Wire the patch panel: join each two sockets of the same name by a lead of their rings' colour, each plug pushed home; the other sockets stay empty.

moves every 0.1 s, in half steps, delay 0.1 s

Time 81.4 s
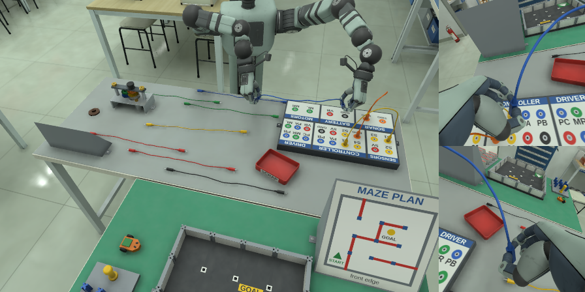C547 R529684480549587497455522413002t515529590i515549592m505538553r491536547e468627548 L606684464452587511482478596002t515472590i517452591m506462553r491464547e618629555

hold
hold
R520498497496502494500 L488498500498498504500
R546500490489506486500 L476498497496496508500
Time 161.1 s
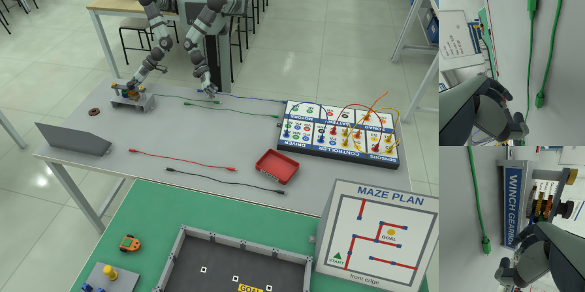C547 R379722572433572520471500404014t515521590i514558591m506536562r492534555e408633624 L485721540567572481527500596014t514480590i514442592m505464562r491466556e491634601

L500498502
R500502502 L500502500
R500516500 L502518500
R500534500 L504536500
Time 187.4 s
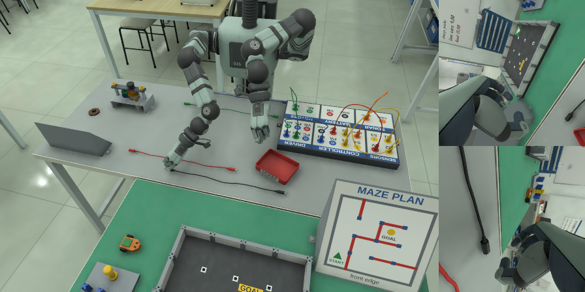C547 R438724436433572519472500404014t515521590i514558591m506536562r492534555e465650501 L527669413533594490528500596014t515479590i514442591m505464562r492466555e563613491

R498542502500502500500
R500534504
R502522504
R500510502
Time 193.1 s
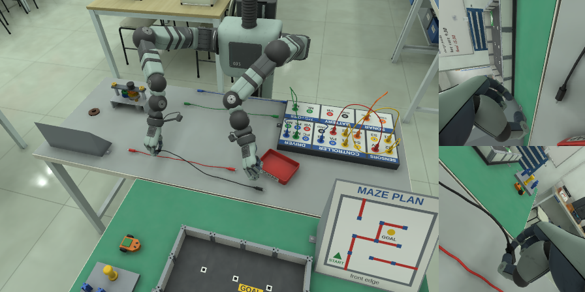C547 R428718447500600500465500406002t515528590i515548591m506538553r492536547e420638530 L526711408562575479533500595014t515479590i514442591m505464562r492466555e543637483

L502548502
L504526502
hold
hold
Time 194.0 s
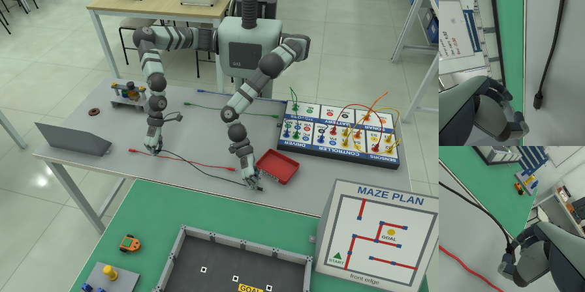C547 R428718447500600500465500406002t515528590i515548591m506538553r492536547e420638530 L526723408565572477533500594014t515479590i514442591m505464562r492466555e540647481

L502542504
L504534502
L504522502500500500500
L502510502
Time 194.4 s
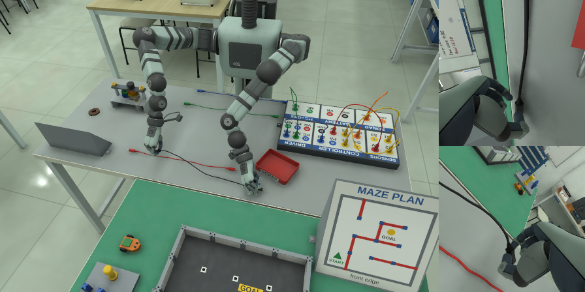C547 R428718447500600500465500406002t515528590i515548591m506538553r492536547e420638530 L526733408566572477533500595014t515479590i514442591m505464562r492466555e538655481

hold
hold
L504500502
Rt499507497 Lt500499500i500501500
Lt500495500i500505500
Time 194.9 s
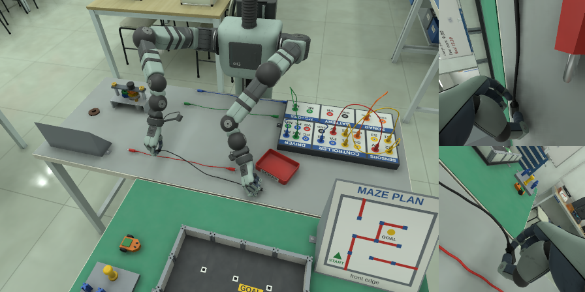C547 R428718447500600500465500406002t515528590i515548591m506538553r492536547e420638530 L526733408566572477533500594014t514479590i514442591m505464562r492466555e538655481

hold
L504500504
Li501505500
hold
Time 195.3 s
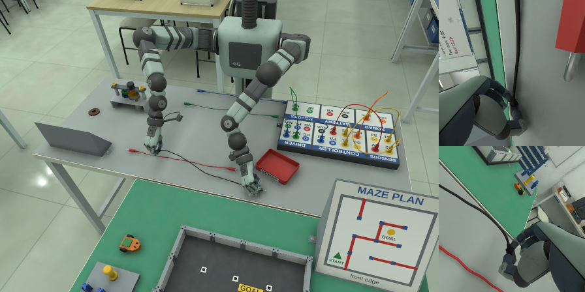C547 R428718447500600500465500406002t514528590i515548591m506538553r492536547e420638530 L526733408566572477533500595008t514475590i515445591m505464562r492466555e538655481

L504502502t500499500i500505500
Lt500498500i500504500
Lt500497500i500504500
Lt501499499i501502499
Lt502492496i502508495m500500498r500500498
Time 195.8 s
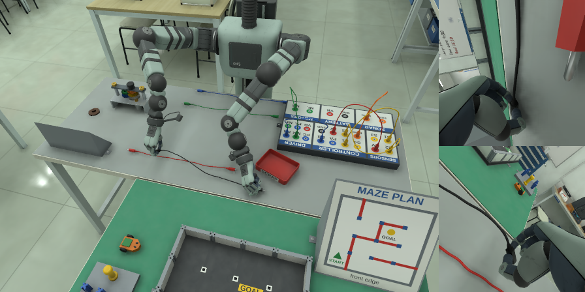C547 R428718447500600500465500406002t514528590i515548591m506538553r492536547e420638530 L526733408566572477533500595004t514473590i515450591m505464562r492466555e538655481

Lt502486492i503514491m500500497
L502500504t502485492i503514491r500500498
L500492504t502484492i503514492m500500497r500500498
L498480504i503514492r500500498
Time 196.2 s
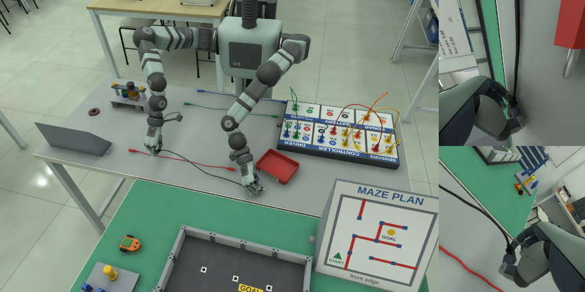C547 R428718447500600500465500406002t514528590i515548591m506538553r492536547e420639530 L526733408566572477533500595001t515472589i516452590m505463560r492466553e538655481

R504496502 L496460504t501489496i502511495m500500497r500500498
R506488502500500498500 L494442506502498504500t500495498i501507497r500500498
R518464497500502494500 L504422510507494514500m500500497r500500498
R528440495502504490500e512482498 L519406513511488522500r500500498
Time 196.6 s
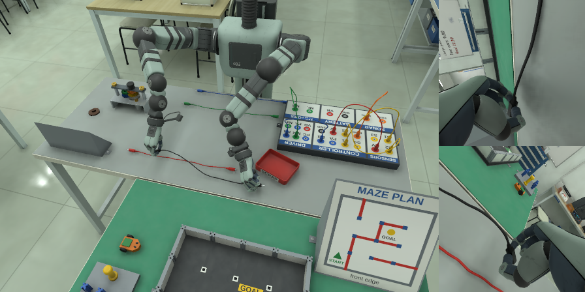C547 R428717447501600500465500406002t514528590i515548591m506538553r492536547e420638530 L525726409565572478532500595001t515471590i516452591m505463557r492466551e538649482

R538422490502504488500e518474495 L529402515515484527500t500493497m500500498r500499498
R540418490504504488500e522472493 L533408515515484531500t500494497m500499498r500499498
R538418490502506488500 L533410515513484531500
R536422493502506488500 L531412515513482531500r500499499
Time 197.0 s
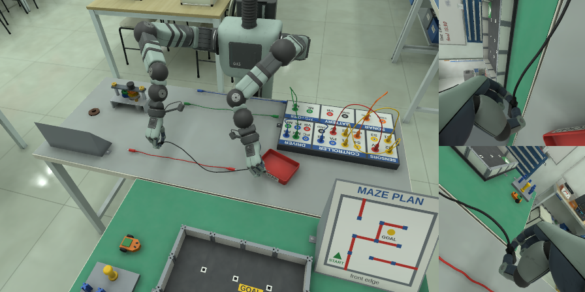C547 R436701444510600501462505407002t514528590i515548591m506538553r492536547e424631530 L530705412550586493522495597002t515472590i515452591m505463554r492465548e555628482

R538422492502506488500t502507497 L529412515513482531500e566460509
R536422491502506488500 L531412515511482532500
R538422490502506488500 L533414515509482532500
R538422490501506486500 L531414515509480532500
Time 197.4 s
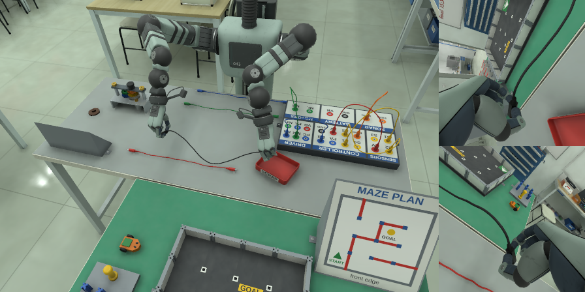C547 R443685442519598501459509409002t514528590i515548591m506538553r492536547e430624529 L535688415529595506511490599002t515472590i515452591m505462553r492464547e569619485

R536422493501506486500 L531414515509480532500
R536424493502506488500 L529414515507480532500
R536426493502506488500 L531418515507480532500
R540430490500506488500 L533422517505480532500e539476524
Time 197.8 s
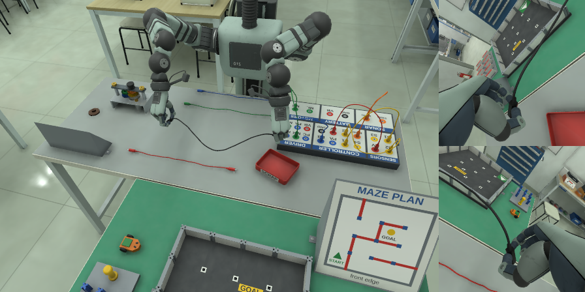C547 R451669439528596501456514411002t515528590i515548591m506538553r492536547e438619528 L540670418505599515500485599002t515472590i515452591m505462553r492464547e579614490

R551444486499506486500 L543438522505480532500e557482526
R569460481501506486500 L555454528503480532500
R587480476501508486500 L569478533503480532500
R599494472499508484500 L580494537503480532500
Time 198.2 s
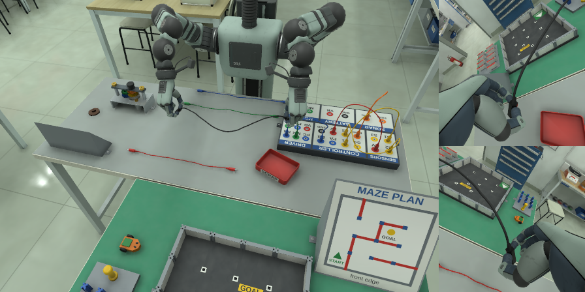C547 R463658435538593500454519413002t515528590i515548591m506538553r492536547e449616523 L549658422479596517489480597002t515472590i515452591m505462553r492464547e596612495

R603500472499510484500 L582500539501478532500
R599500472499510484500t501508496i501493496 L576500539499480530500
R581500479499508486500t501507497i501494497 L559500534499484524500
R556500488500504490500t501508496i502492496 L541500526501488516500
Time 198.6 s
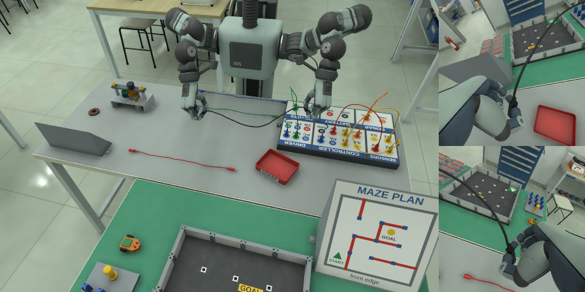C547 R482658429547588497451523416002t515528590i515548591m506538553r492536547e458618517 L564658428458590514481476595002t515472590i515452591m505462553r492464547e615617501

R526500495500502494500t501507497i501494497 L519498515500492508500
L502498508500498502500
L496498502
L498498502
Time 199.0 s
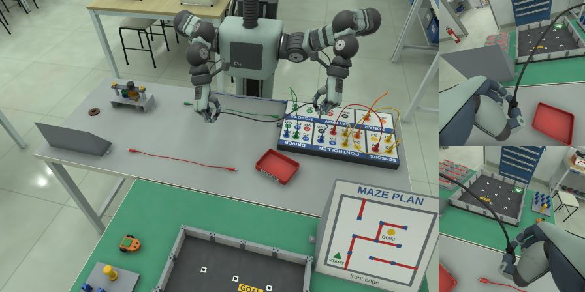C547 R490658427551586496450526417002t515528590i515548591m506538553r492536547e464619515 L569658431450586511477474594002t515472590i515452591m505462553r492464547e622622504

hold
hold
hold
hold
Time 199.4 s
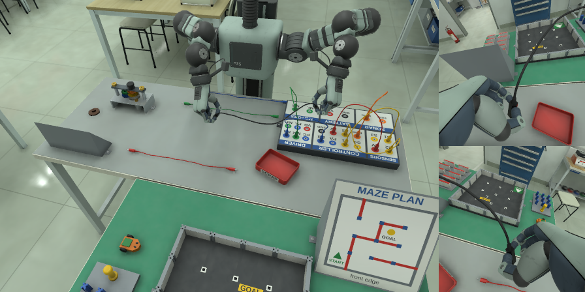C547 R490658427551586496450526417002t515528590i515548591m506538553r492536547e464619515 L569658431451586512477474594002t515472590i515452591m505462553r492464547e622621504

R496500504
L498498504
hold
hold
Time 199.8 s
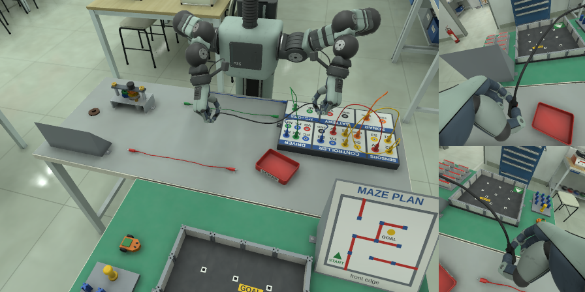C547 R490658427551586496450526417002t515528590i515548591m506538553r492536547e464619515 L569658431451586512477474594002t515472590i515452591m505462553r492464547e622621504

B498500503
B494501513
B487503528
B480504543
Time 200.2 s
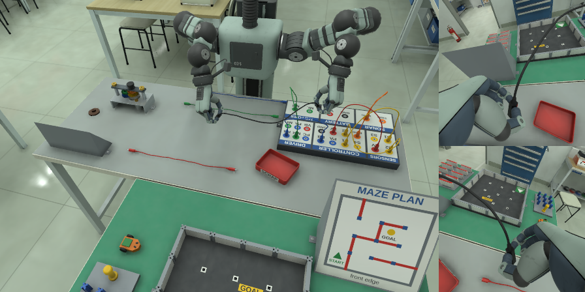C547 R494658427551586498452526416002t515528590i515548591m506538553r492536547e465619515 L573658433451586511475474593002t515472590i515452591m505462553r492464547e624621507

B474505555
B469505565
B466506572
B464505575
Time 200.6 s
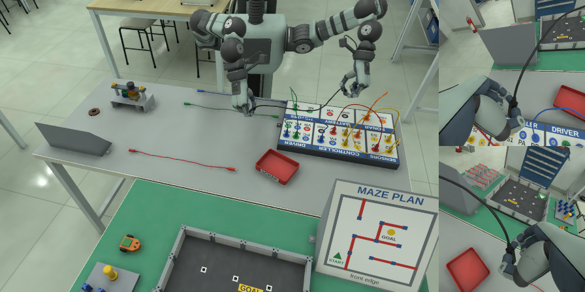C547 R530658436550586507469526408002t515528590i515548591m506538553r492536547e484619516 L606658457449586501457474587002t515472590i515452591m505462553r492464547e642622540

B464505576
B466505573
B469505567
B472505559
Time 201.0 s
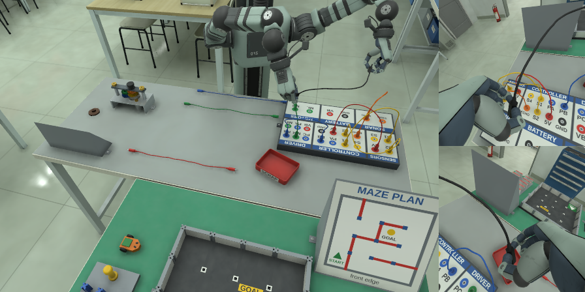C547 R561658450548586517487526404002t515528590i515548591m506538553r492536547e499619520 L632658486450586491442474577002t515472590i515452591m505462553r492464547e650621569

B477504548
B484503534
B492502519
hold
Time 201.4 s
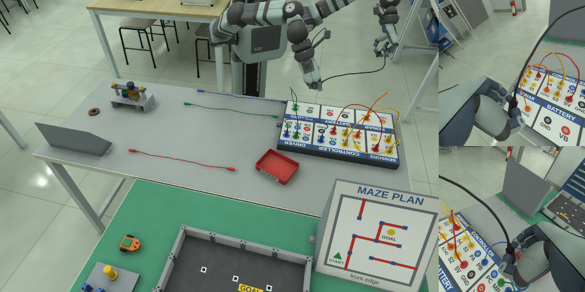C547 R581658464545586523500526403002t515528590i515548591m506538553r492536547e513620525 L646658509452586484432474569002t515472590i515452591m505462553r492464547e654621597

hold
hold
hold
hold
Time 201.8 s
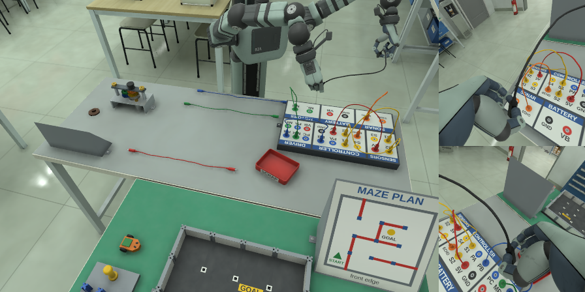C547 R581658462545586523500526403002t515528590i515548591m506538553r492536547e513620525 L646658507452586485432474569002t515472590i515452591m505462553r492464547e654621597

hold
hold
hold
hold
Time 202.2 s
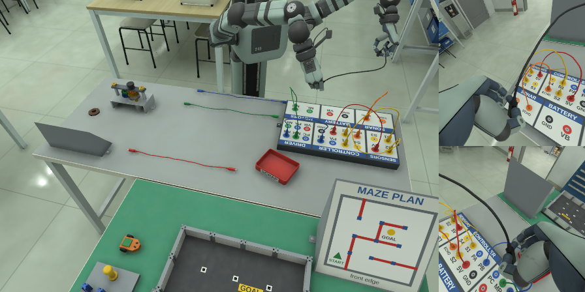C547 R581658463545586523500526403002t515528590i515548591m506538553r492536547e513619525 L646658508452586485432474569002t515472590i515452591m505462553r492464547e654621598

hold
hold
hold
R517500517498502494500 L476498489494498502500
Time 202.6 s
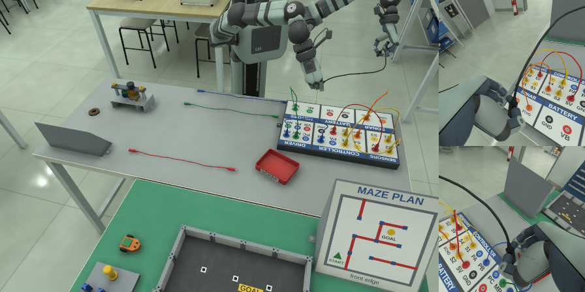C547 R581658463545586523500526403002t515528590i515548591m506538553r492536547e513619525 L646658508452586485432474569002t515472590i515452591m505462553r492464547e654621598

R537502532497504486500 L451500474488498506500
R558508550495506478500 L428506461482496511500
R564518553493508474500 L418518455479494513500
R554548546493508470500 L432550465475494515500
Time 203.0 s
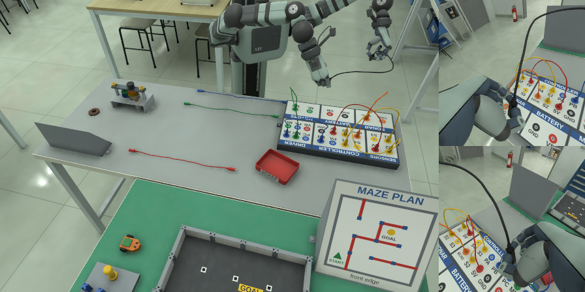C547 R593660471557580518499522402002t515528590i515548591m506538553r492536547e508621523 L633660500447581474432477569002t515472590i515452591m505462553r492464547e655623596

R535578531493506468500 L457580478473496515500t501493497i502509495
R517598515493506470500i502493496 L480600489475496517500t500491496i502510493
R506606508495506472500i501494497 L490606496477496515500t500494498i501507496r500499499
R498608504495506472500 L494608502477496515500i501508496
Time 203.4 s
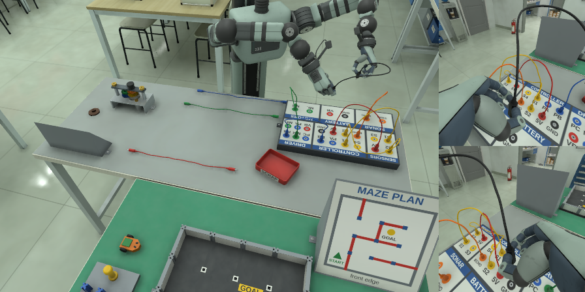C547 R599679475573567511498517402002t515528590i516548591m506538553r492536547e499633514 L628679496439568459432482571002t514472590i516452591m505462553r492464547e663638598

R496606504493504472500e470590463 L494608502477498513500i501507496
R496606502487504477500e477590471 L496608500476498507500t501493497
R498606502483504483500e491588478 L496604500476498501500t501494497
R498594502480502489500 L498592500478498493500t501492496i501508495
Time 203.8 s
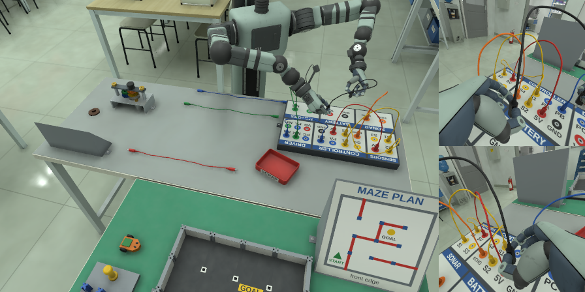C547 R599701475583555503498509400002t515528590i515548591m506538553r492536547e494651508 L627702496437557448431490572002t514472590i516452591m505462553r491463546e667653601

R498578502476500495500 L498576502480500489500t501490496i501510494
R498554500480500497500 L498552502484500489500t501491496i501509494
R498536500486500499500 L498534502490500490500t501494497i501506496
R498516500 L498514500494500494500
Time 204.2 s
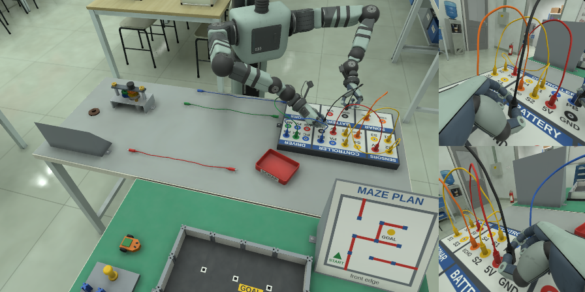C547 R599714475585553496498496400002t515528590i515548591m506538553r492536547e496659507 L627715496441556441431504572002t515472590i515452591m505462553r491463546e668659599

R498504502
Lt500494498
hold
hold
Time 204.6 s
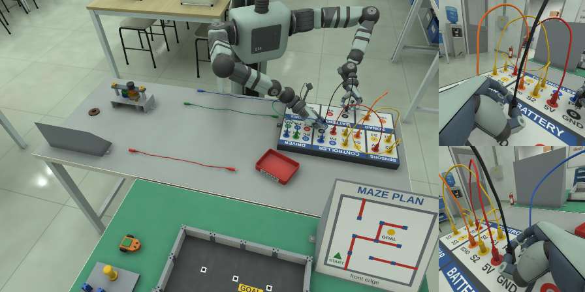C547 R599715475585553495498495400002t515528590i515548591m506538553r492536547e496660507 L627715496442555441431505572002t515472590i517452591m505462553r491463546e668660599

hold
R498496500 L496498500
L496498498
hold
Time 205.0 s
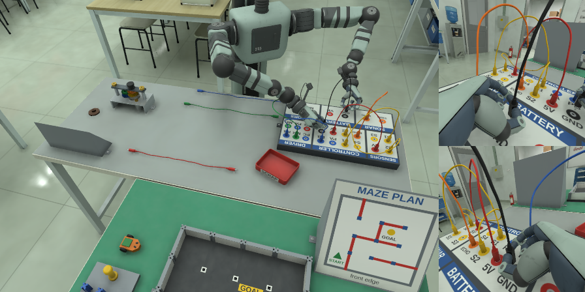C547 R599715475585553495498495400002t515528590i515548591m506538553r492536547e496660507 L627715495441555441431505572002t514473590i517452591m505462553r491463546e668660598

R498498500
hold
hold
hold
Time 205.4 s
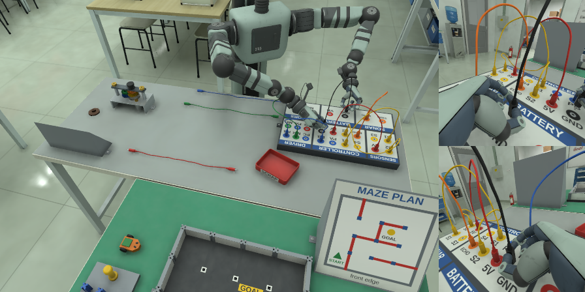C547 R599715474585553495498495400002t515528590i515548591m506538553r492536547e496660507 L627715495441555441431505572002t514473590i517452591m505462553r492463546e668659598

hold
R494508500498500502500 L502510504510500504500
R494518500496500504500 L504520506518500505500
R494518500 L504518506514498503500
R496512500 L500510504
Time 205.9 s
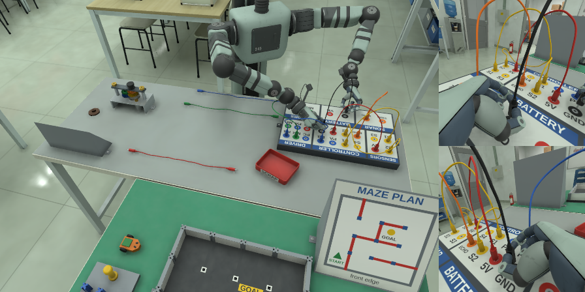C547 R599717474583555495498493400002t515528590i515548591m506538553r492536547e497661507 L628718496440558445431498572002t514473590i517452591m505462553r492463546e668658597

R498508502 L498508502500500500500t501493497i500506497
R498510502 L498510500
R498512500 L498512500
R498512500 L496512502
